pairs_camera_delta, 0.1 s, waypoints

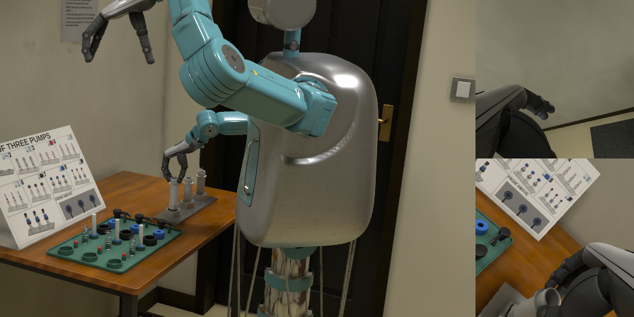R -204 65 2113, -6 96 27, -89 -17 42, 20, tips 15 29 124, 22 64 125, 4 64 125. L -232 -200 1286, -7 96 26, 99 4 12, 96, tips 15 12 123, 21 -106 124, 4 -106 125. Base. Camera 761, 7 -96 -26

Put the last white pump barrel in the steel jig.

R: position x=-1 y=+17 z=+4 rotation rx=-0.1 ry=-0.4 rz=-0.1 grip=-14 thumb thumb_x=+1 thumb_y=+14 thumb_z=-4 index index_x=-1 index_y=-9 index_z=-3 middle middle_x=+0 middle_y=-6 middle_z=-2 | L: position x=+0 y=+0 z=+0 rotation rx=-0.1 ry=+0.0 rz=+0.1 | base forward=+0 left=+0 turn_left=+0.0
